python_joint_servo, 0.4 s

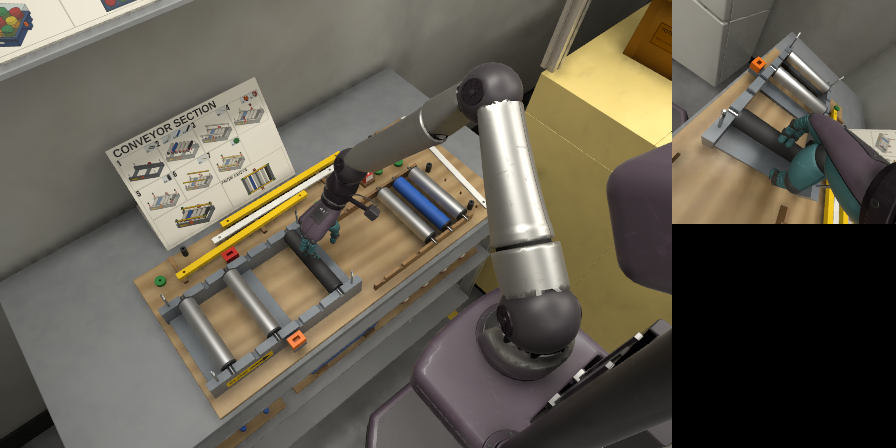R joints 27 64 34 92 2 35 -101, 521 74 107, 0 -9 -100, -1 100 -9, 42, tips 15 19 124, 23 75 126, 6 75 125, -10 41 65, -22 40 59. Torso joints 878. Base. Camera 8 420 1130, 44 -33 -83, -61 -79 -1
arm.servo_j([0.474, 1.113, 0.600, 1.602, 0.032, 0.603, -1.763])
arm.gripper.move(0.042)
arm.move_thumb(0.015, 0.019, 0.124)
arm.move_index(0.023, 0.075, 0.126)
arm.move_middle(0.006, 0.075, 0.125)
arm.move_ring(-0.010, 0.041, 0.065)
arm.move_little(-0.022, 0.040, 0.059)
torso.move(0.878)
base.move(0.000, 0.000, 0.000)

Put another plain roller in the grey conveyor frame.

arm.servo_j([0.685, 1.113, 0.586, 1.566, 0.002, 0.748, -1.924])
arm.move_thumb(0.015, 0.018, 0.124)
arm.move_ring(-0.010, 0.040, 0.066)
arm.move_little(-0.021, 0.039, 0.060)
